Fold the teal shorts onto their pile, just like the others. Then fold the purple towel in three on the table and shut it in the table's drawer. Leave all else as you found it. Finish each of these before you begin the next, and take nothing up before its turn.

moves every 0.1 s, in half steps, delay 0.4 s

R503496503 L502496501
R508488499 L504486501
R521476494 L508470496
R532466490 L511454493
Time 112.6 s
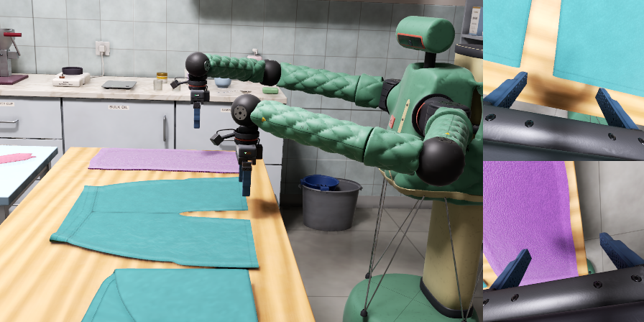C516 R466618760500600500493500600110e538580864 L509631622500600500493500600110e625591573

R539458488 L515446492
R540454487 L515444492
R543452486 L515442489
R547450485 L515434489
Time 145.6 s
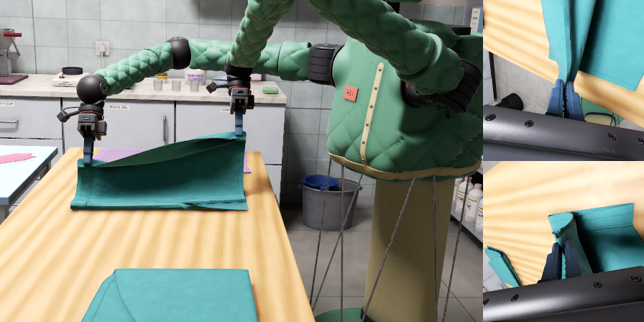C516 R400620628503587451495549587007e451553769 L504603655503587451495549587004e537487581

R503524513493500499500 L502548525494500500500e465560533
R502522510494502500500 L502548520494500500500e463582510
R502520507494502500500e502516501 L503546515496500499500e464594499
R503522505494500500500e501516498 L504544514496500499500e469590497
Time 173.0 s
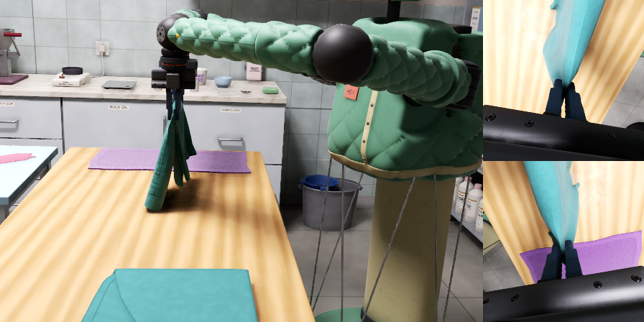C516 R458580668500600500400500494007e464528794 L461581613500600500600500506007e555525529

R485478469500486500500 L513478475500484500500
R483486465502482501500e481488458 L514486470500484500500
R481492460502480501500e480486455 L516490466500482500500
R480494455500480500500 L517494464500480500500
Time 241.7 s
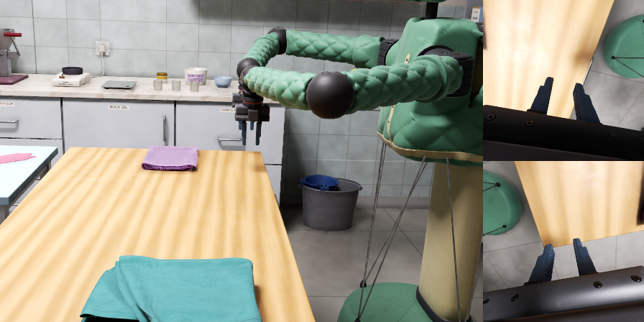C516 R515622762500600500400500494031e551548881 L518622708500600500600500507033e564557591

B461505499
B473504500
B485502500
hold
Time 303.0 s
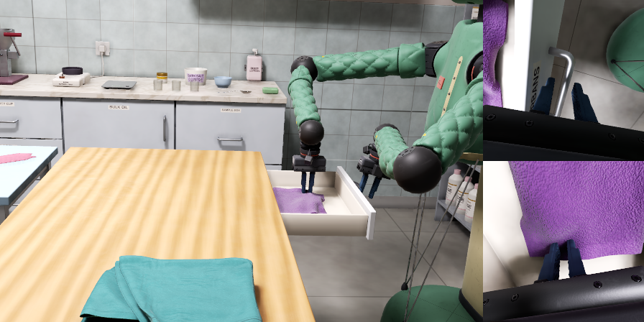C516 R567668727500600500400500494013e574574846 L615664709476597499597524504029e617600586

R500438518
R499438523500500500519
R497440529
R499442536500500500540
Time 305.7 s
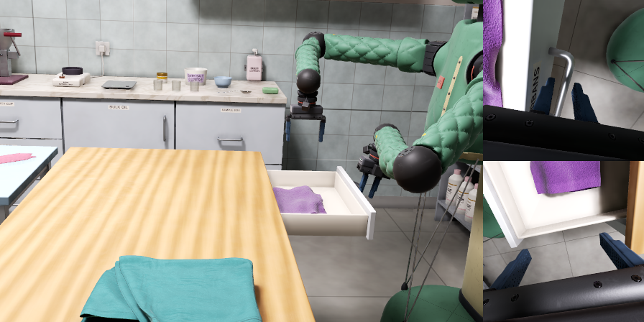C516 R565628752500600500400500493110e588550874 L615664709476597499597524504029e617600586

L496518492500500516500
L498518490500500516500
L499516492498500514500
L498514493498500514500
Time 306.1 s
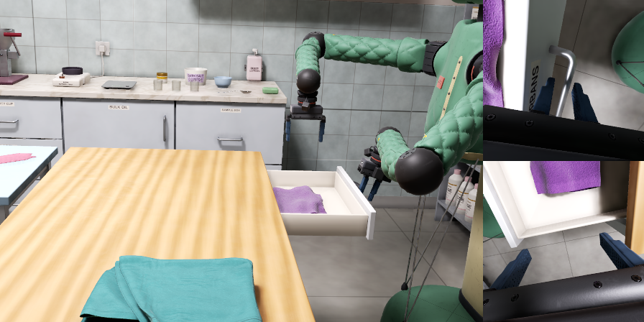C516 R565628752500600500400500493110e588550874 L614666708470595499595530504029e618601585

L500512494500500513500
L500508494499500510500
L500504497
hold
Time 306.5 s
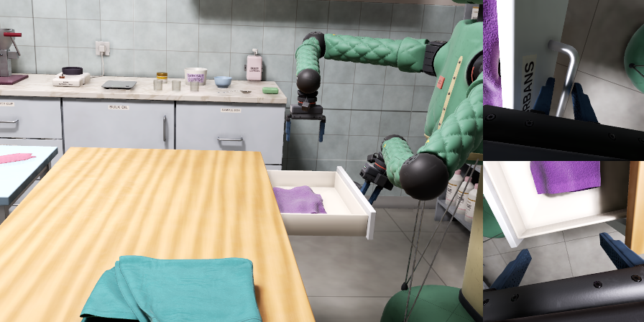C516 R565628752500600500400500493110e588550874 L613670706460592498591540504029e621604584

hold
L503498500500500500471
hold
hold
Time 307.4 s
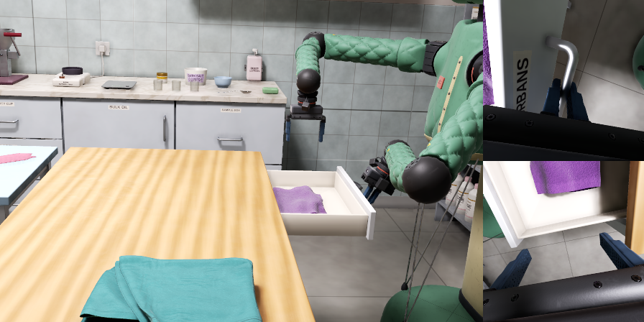C516 R565628752500600500400500493110e588550874 L613672705455589498589545504012e623606583

L494498500
L487498500
L477498499
R500498500 L472498500
L467498499e491480498
L467496499499502504500e490480497
L464496499
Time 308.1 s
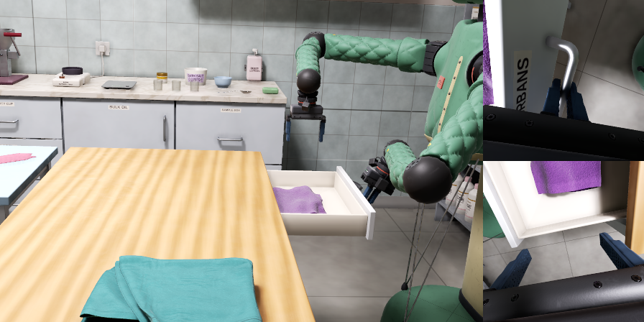C516 R565628752500600500400500493110e588550874 L612672705455589498589545505012e623606583

L463496498499502504500
L460496498499502507500
L457496498499502510500
L457496498499502510500
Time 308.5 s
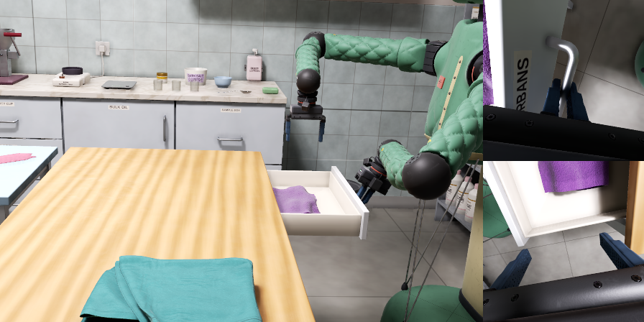C516 R565628752500600500400500493110e588550874 L607672705455589498589545505012e622603583

L454496498499502510500
L452496499498502512500
L453496497498502512500e490486502
L450496497500502513500
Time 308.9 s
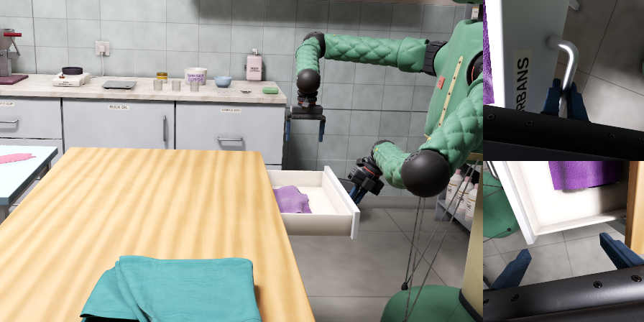C516 R565628752500600500400500493110e588550874 L600672704452588498588548505012e621602582

L450496497500502513500
L450496497500502513500
L447496497498502512500
L449496499498502512500
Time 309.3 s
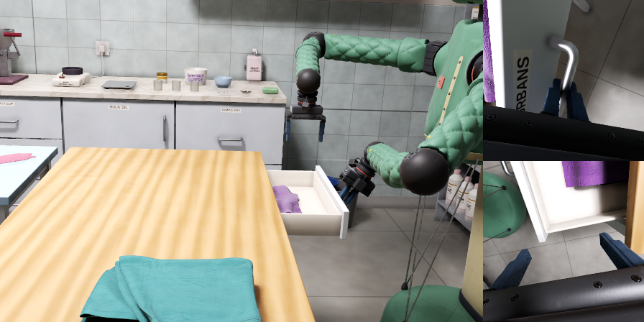C516 R565628752500600500400500493110e588550874 L591672704447585497585553505012e620600583

L447494497498502512500e488488505
L447494497499502510500e488486505
L447496497499502507500
L447496497
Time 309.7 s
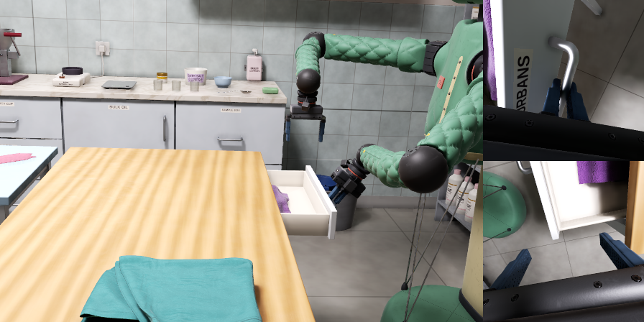C516 R565628752500600500400500493110e588550874 L581672703441581497581559504012e619599583

L450496497499502504500
L450496497
L452496499
L450496497e485486508
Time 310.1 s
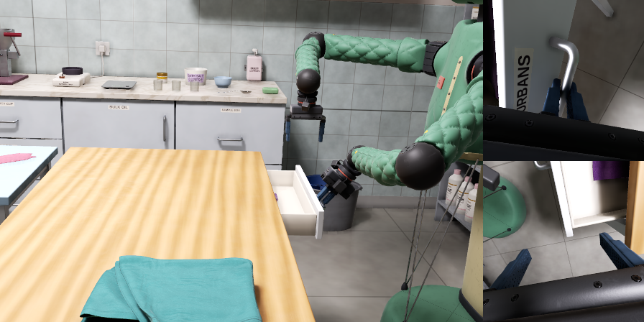C516 R565628752500600500400500493110e588550874 L571672703437578497578563504012e617597583

L452496499
L454496498
L454496498
L456496497
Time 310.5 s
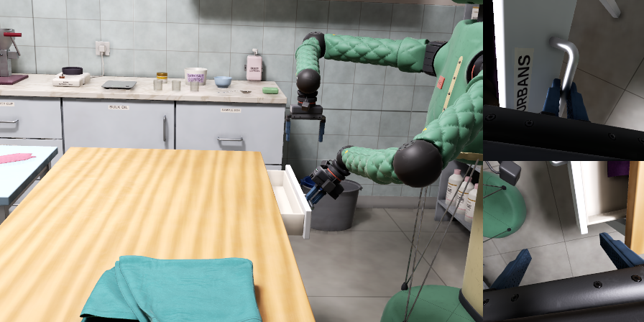C516 R565628752500600500400500493110e588550874 L562672702437577497577563504012e616596584

L457496498
L460496498
L463496498e487494512
L464496499e485490511
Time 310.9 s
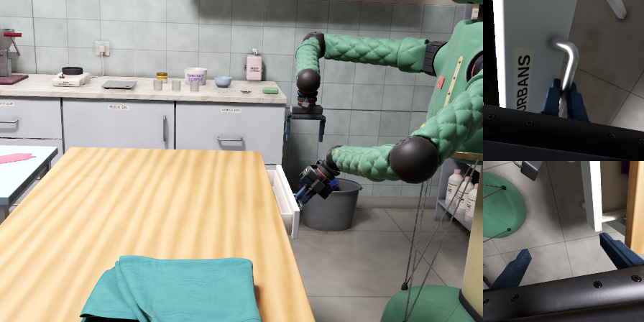C516 R565628752500600500400500493110e588550874 L553672702437577497577563504012e614594586

L467496499
L469496500
L472496500
L474496499
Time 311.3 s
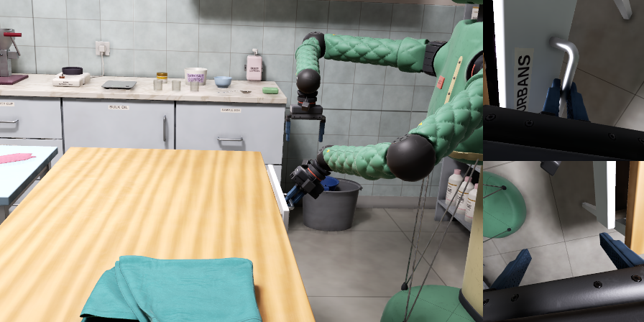C516 R565628752500600500400500493110e588550874 L546672702437577497577563504012e612593587

L477496499
L483496499
hold
hold
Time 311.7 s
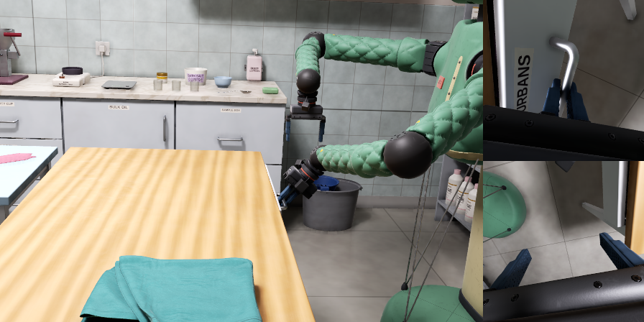C516 R565628752500600500400500493110e588550874 L540672701437577497577564504012e611592588

L492496501
L487496500
L487496500
L487496500
L486496498
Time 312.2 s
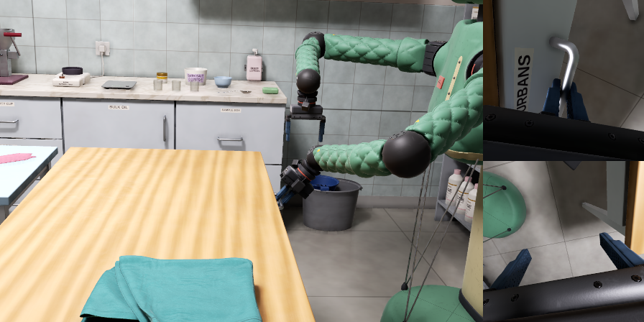C516 R565628752500600500400500493110e588550874 L538672701436577497577564504012e610592588

L484496500
L484496500
L487496500
L487496500
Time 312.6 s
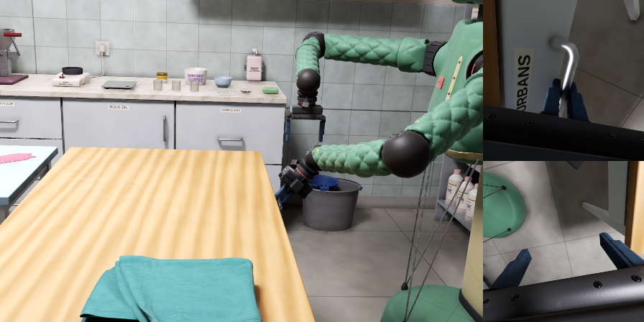C516 R565628752500600500400500493110e588550874 L536672701436577497577564504012e610591589

L487496500
hold
hold
L493496499499500502510
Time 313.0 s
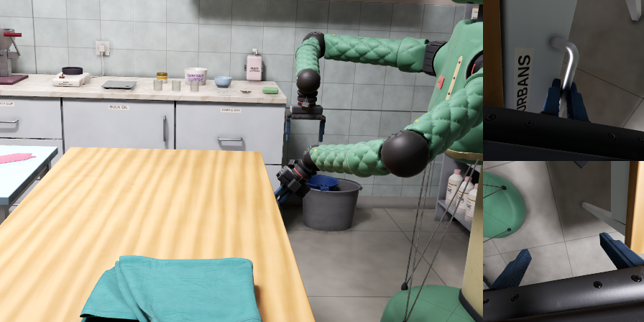C516 R565628752500600500400500493110e588550874 L535672701436577498577564504012e609591589

L497496500499500502517
hold
L503496500499502502500
hold
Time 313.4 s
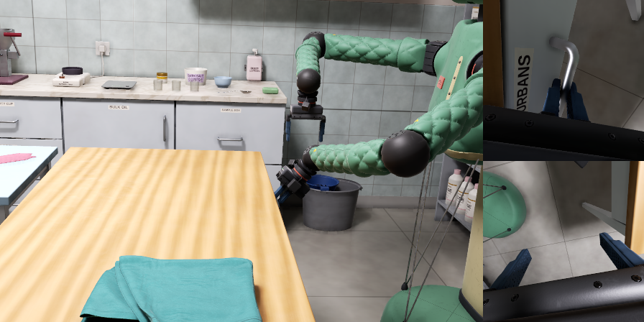C516 R565628752500600500400500493110e588550874 L535672701436577498577564504012e609591589

hold
hold
L503496500
L510488501
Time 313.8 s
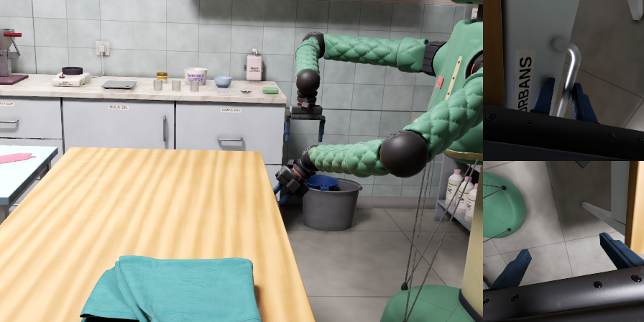C516 R565628752500600500400500493110e588550874 L534672701436577497577564503029e609591589

L517478501
L523470501e497486497
L527468502
L526468501
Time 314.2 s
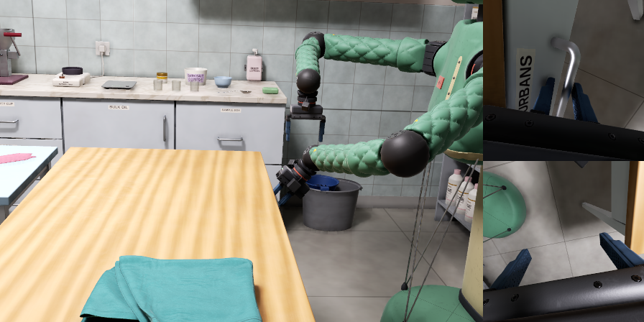C516 R565628752500600500400500493110e588550874 L534671701436577497577564503029e609591589

L523472501
L519478503500500494500
L519480503501500490500
L521476500502498486500
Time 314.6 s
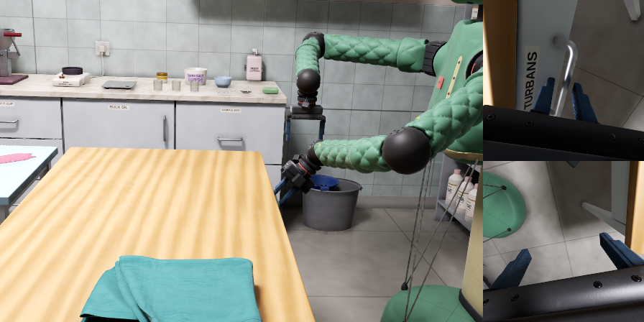C516 R565628752500600500400500493110e588550874 L539666701436577497576564503029e610588587

L525472498501498483503
L528466498501500480500
L530460499501500477515
L531456497501500474500e493464496
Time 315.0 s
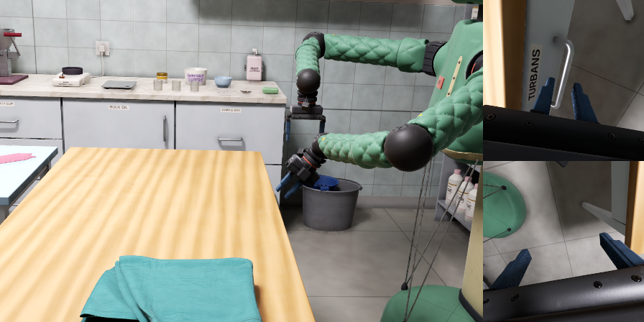C516 R565628752500600500400500493110e588550874 L543661701438579498579562503029e610586586

L532452496501500474520
L532448493501498474500
L531442492502498473521
L529440490502500473500
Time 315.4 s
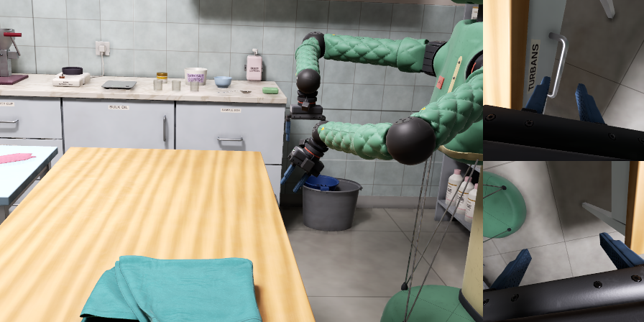C516 R565628752500600500400500493110e588550874 L548655701451587498587549504045e610581584

L527440489501500474516
L526440488502498476500
L523440488501498477507e500466494
L522444490500500479500
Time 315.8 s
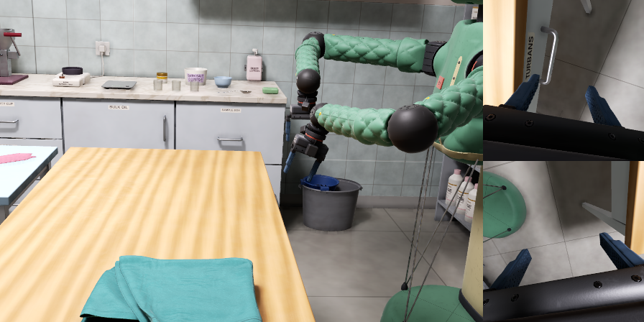C516 R565628752500600500400500493110e588550874 L555644700469595499595531506085e610573582

L519444490500500482500
L515454492500500484500
L512462492500500487500
L507478495501500493500
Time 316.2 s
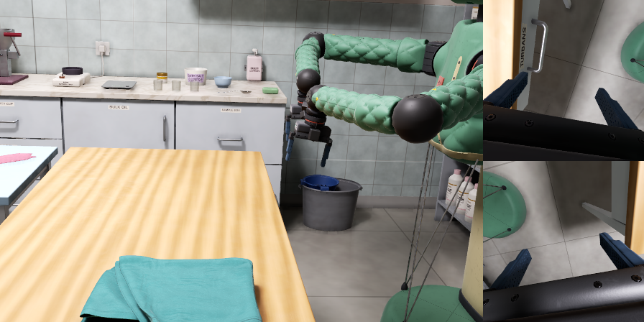C516 R565628752500600500400500493110e588550874 L560631697487599500599513507109e612566580

hold
hold
hold
hold
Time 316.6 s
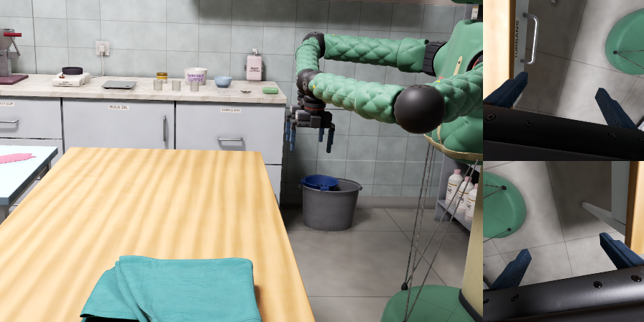C516 R565628752500600500400500493110e588550874 L564621695499600500600501506109e612561579

hold
hold
hold
hold
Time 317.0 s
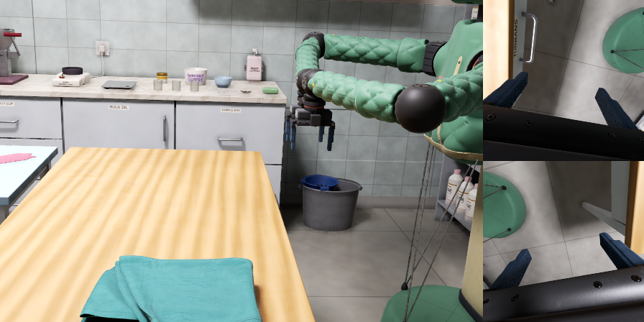C516 R565628752500600500400500493110e588550874 L564621695500600500600500506109e612560578

hold
hold
hold
hold
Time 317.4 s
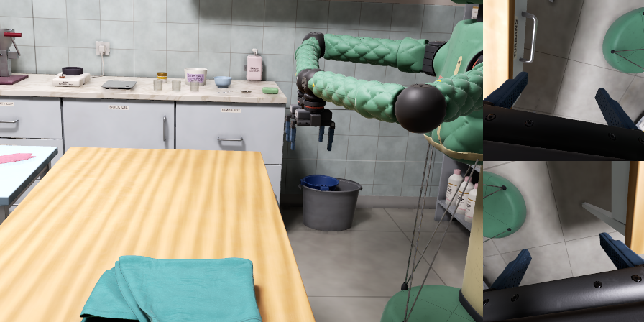C516 R565628752500600500400500493110e588550874 L564621695500600500600500506109e612560578

done
